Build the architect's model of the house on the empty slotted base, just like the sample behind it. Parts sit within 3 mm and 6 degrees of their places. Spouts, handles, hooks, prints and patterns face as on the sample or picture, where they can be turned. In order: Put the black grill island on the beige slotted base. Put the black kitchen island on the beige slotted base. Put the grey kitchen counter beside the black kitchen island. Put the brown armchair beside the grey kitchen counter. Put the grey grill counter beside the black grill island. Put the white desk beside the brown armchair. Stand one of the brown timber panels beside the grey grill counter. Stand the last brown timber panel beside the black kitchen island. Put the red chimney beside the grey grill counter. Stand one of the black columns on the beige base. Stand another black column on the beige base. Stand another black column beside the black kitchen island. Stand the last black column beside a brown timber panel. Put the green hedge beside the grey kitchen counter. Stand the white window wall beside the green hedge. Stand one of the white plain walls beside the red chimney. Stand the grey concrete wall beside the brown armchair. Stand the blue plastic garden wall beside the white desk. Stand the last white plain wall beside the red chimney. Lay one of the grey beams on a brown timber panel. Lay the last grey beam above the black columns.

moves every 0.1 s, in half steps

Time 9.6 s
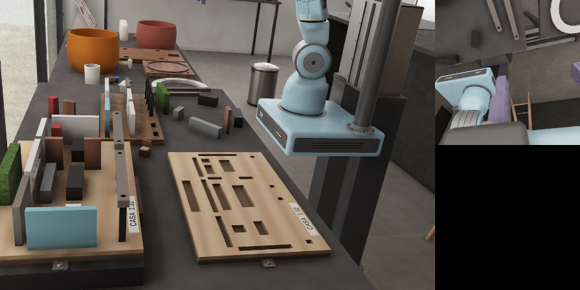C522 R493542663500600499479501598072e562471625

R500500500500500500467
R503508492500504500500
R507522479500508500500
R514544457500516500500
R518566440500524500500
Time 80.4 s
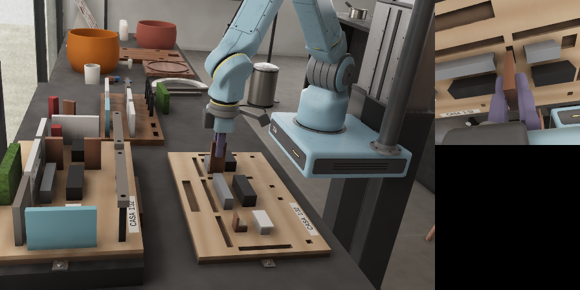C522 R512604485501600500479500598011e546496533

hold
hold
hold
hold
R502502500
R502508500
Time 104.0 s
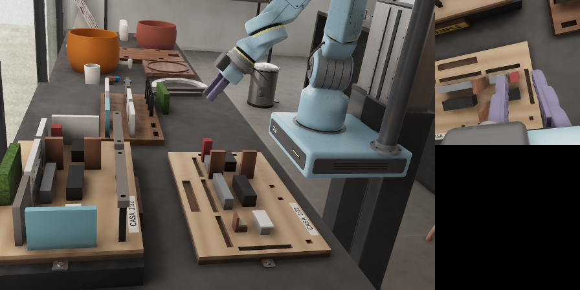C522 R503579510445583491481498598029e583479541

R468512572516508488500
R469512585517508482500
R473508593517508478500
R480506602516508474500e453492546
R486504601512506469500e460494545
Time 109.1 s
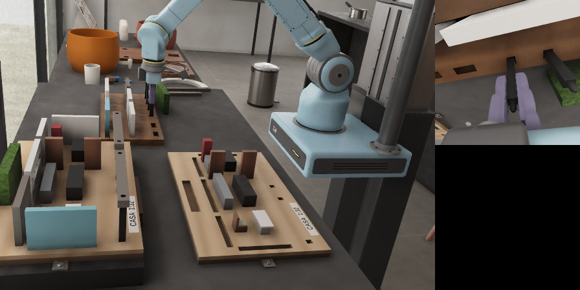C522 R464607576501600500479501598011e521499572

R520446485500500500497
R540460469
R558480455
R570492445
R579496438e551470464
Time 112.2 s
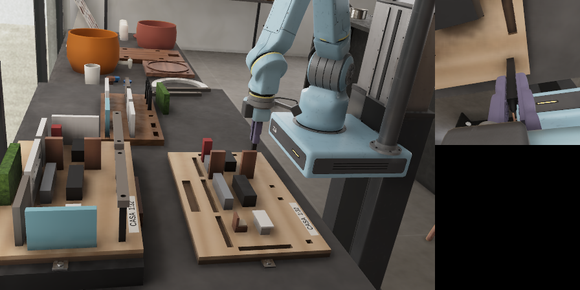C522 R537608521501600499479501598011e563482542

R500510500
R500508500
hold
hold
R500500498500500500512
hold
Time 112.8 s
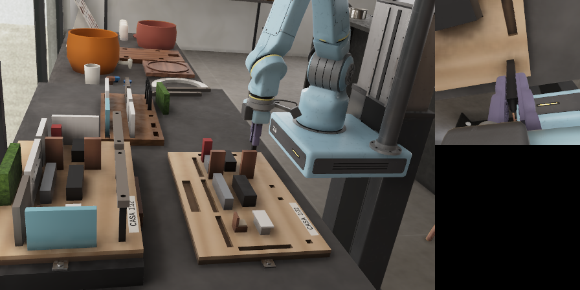C522 R537609521501600499479501598011e562483541

R500500498
R500498498
R500486498
R500468500
R500438500
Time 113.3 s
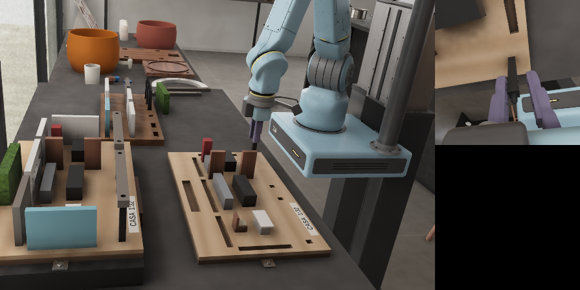C522 R537606520501600499479501598023e565481543

R498416502
R490420511
R478440525
R459466547
R445488567
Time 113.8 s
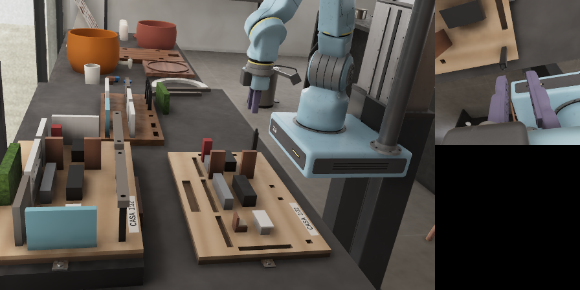C522 R532588526501600499479501598023e573474557

R433500582
R428500585
R428500587
R428500585
R428500585e460510511
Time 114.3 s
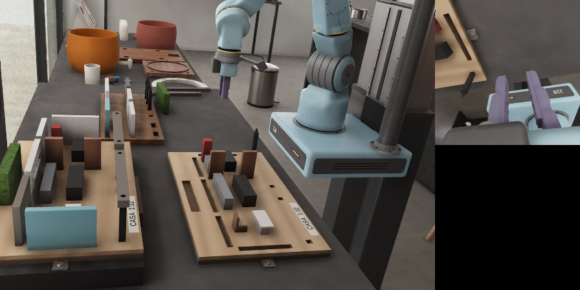C522 R513588548501600499479501598023e564475563

R428500587
R428500583
R430500583
R428502587
R428500587
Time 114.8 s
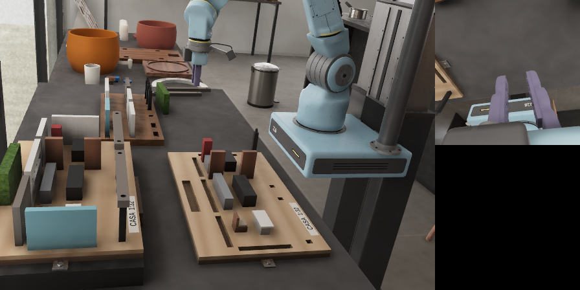C522 R494588571501600499479502598023e550479568

R430500583
R428500585
R428502585502500500500
R430500583
R428500585
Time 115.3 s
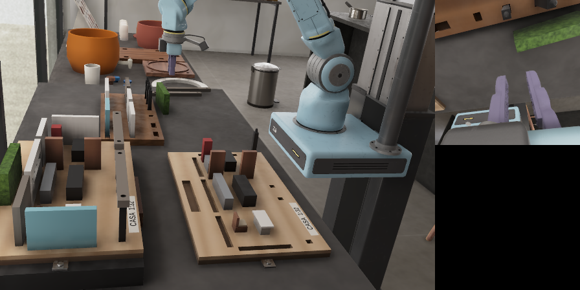C522 R474588594501600499479501598023e535487577

R428502585
R431512580
R438520572
R456528555
R471532536
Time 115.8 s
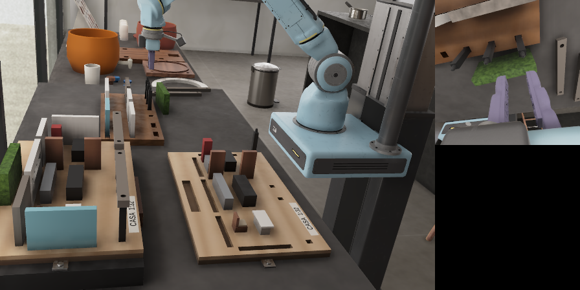C522 R458591613501600499479501598023e521499588

R486520514
hold
hold
hold
R500514500
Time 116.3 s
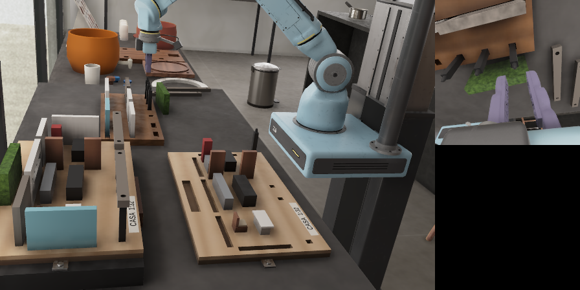C522 R455595616501600499479501598023e518501589

R500530500
R498552502500500502500
R498566502e476530501
R500556502e478528499
R500536500
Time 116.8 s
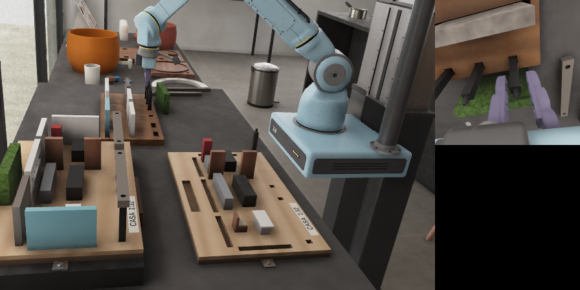C522 R455608616500600499479501598023e514507590

R500518502
hold
hold
hold
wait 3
R502500502
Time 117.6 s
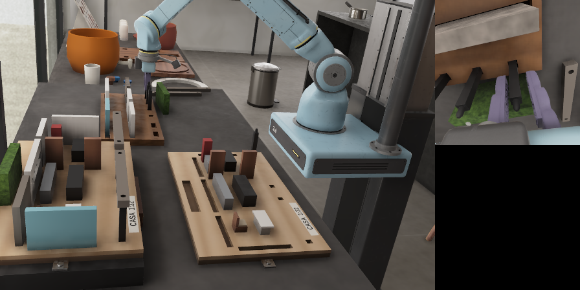C522 R455610617500600499479501598023e513508590

hold
R500500500
hold
R500500500500500500486
hold
R500500502
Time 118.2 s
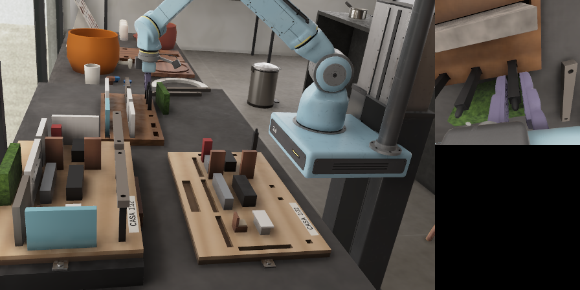C522 R455610617500600499479501598011e513508590

hold
R500498500
R500486500
R500468500500500500497
R503440496500500500497
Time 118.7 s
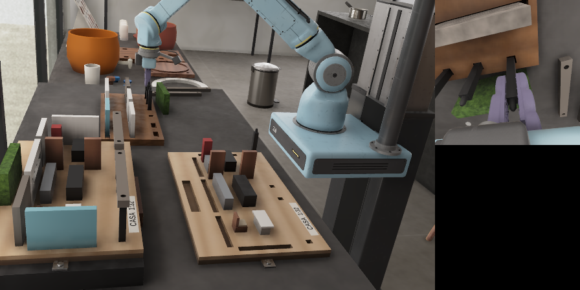C522 R455605617500600499479501598011e514507590

R506416489500498500497
R514408474500500500497
R522410457500500500500
R532418440
R540430429
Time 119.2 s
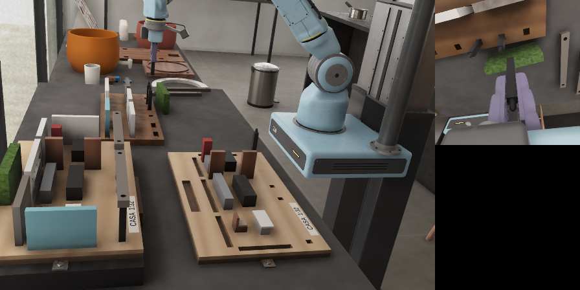C522 R461582606499600499479501598011e527493584

R543450417
R546468411
R549484408
R551496408
R551502404
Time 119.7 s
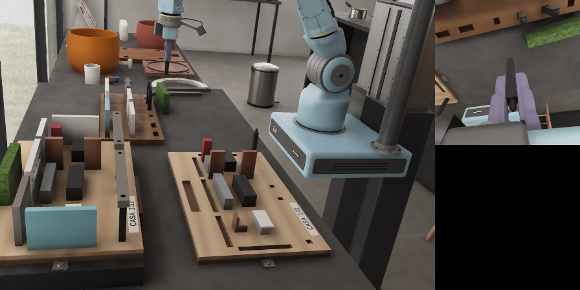C522 R474576582500600499478501598011e542483574

R551500402
R549500404e541484463
R551500404e541486463
R551500406
R551500406
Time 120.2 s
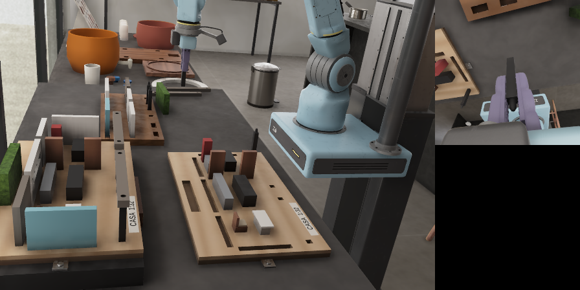C522 R488576556500600500479500598011e554478565

R551500402
R549500404
R551500406
R551500406
R551500404
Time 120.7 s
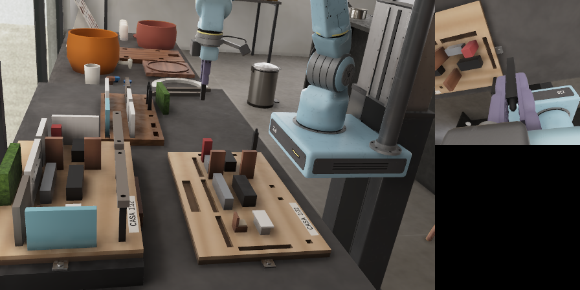C522 R503576530500600500478500598011e562477558

R549500406
R551500404
R551500404498502498500
R551500404
R549500404500500500500
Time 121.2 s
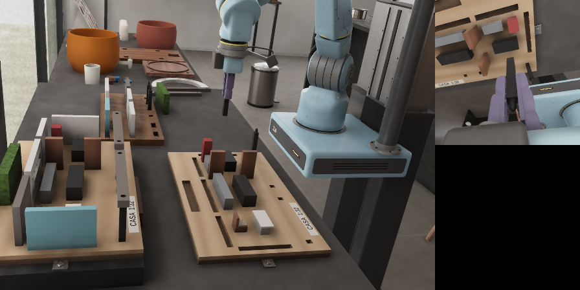C522 R515576506501600500479501598011e567478549

R551500404
R551502406
R553506406e519520448
R551510404e520524444
R549522406
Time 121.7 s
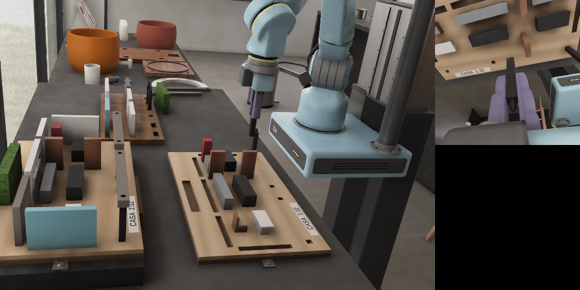C522 R530577478500600500479500598011e572483535

R548534410
R548544414
R545548417
R546552415
R543552417
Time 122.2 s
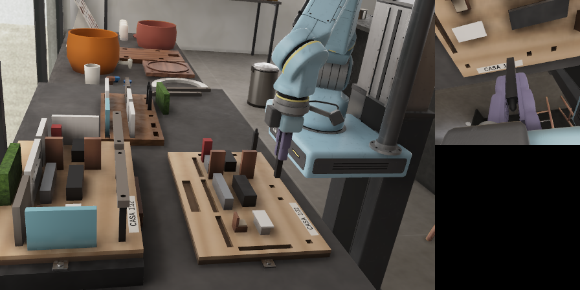C522 R542588457500600501479500598011e575495518

R546552415
R545550417
R545550419
R541548423
R530534441
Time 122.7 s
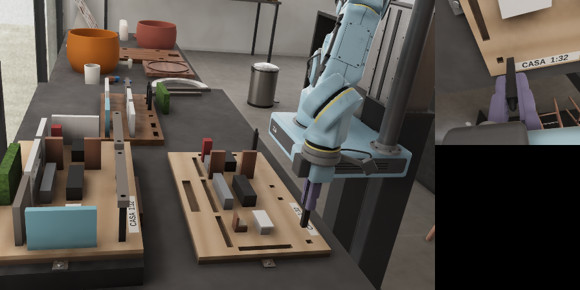C522 R554602434500600501479499598011e579513502

R519522464
R510510483
hold
hold
hold
hold
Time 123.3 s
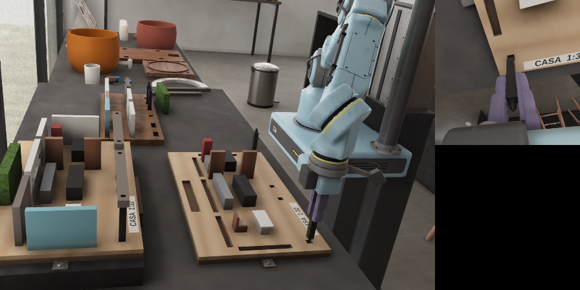C522 R557605430500600500479500598011e580517498

R500504502
R502508502
R502512502
R502512500
R500510500
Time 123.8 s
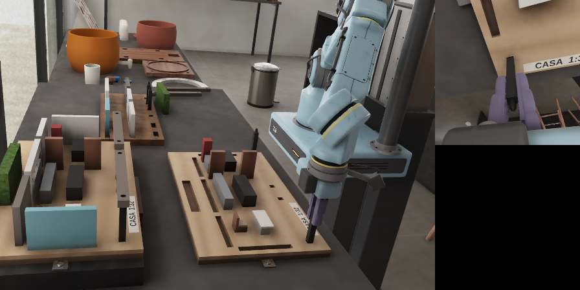C522 R557608430501600500479500598011e580518498

R500510500
R500510500
hold
hold
hold
R500500498500500500512
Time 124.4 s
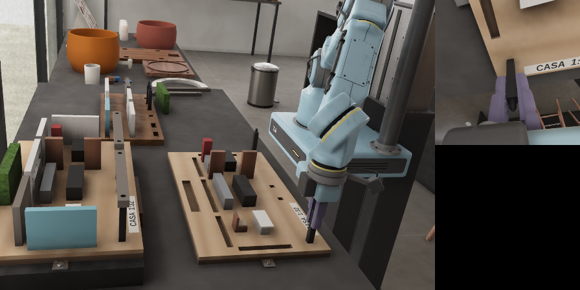C522 R557609430501600500479500598011e580519498

R501500496
hold
R500498500
R500486500
R500468500
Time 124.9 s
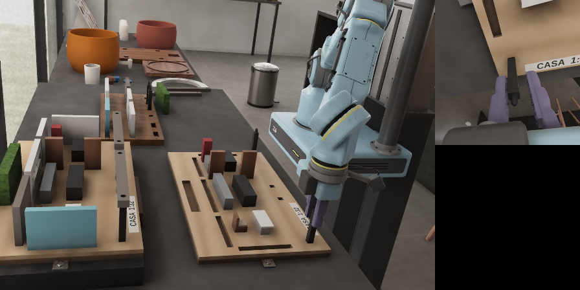C522 R557607429501600500479500598023e580519498

R500438500
R500416502
R492422513
R484440528
R467466552
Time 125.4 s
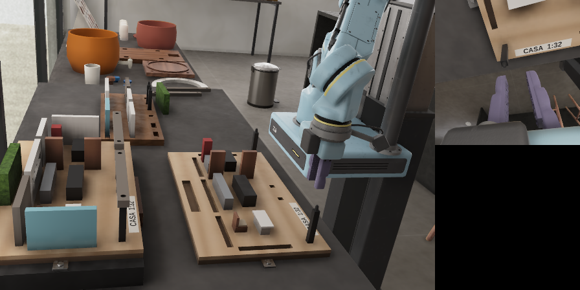C522 R555589434500600500479500598023e580509504

R456488573
R446498588
R443498595
R443500595e483456550
R445500596
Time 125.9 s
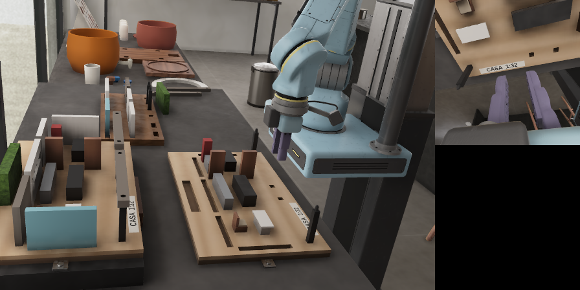C522 R540588458500600500479500598023e575496517

R445500596
R443500593
R443500593
R443500595
R443500595
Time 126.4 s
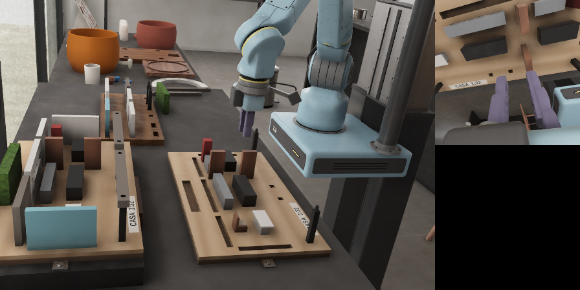C522 R525588484501600500479500598023e568487531

R443500595
R443500597
R443500595
R443500595
R443500593
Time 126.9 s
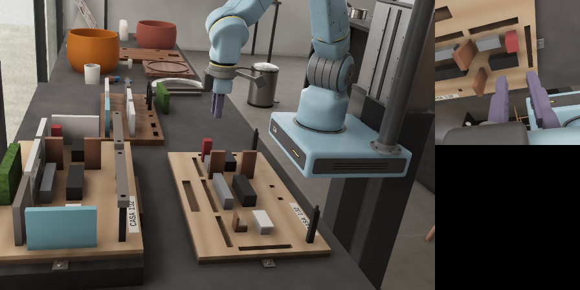C522 R510588507501600500479501598023e560483543

R443500597
R443500597500502500500
R443500597
R443500595
R443500595
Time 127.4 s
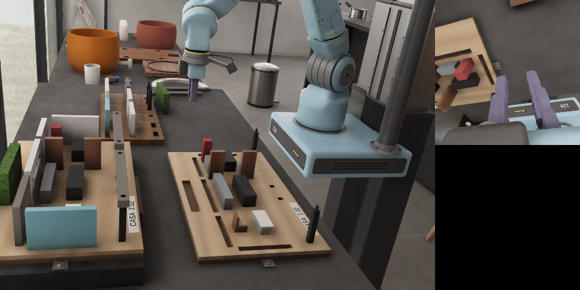C522 R495588533501600499480501598023e551482554

R445500594
R445500596
R443500597e464512529
R443500595
R445500594
